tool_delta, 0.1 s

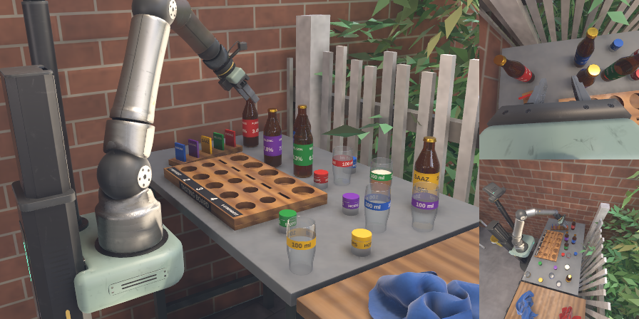R 25 307 1559, 57 76 30, 47 0 -88, 49. Base. Camera 522, -1 32 95, 100 3 0

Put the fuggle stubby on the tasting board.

R523452510509496490500
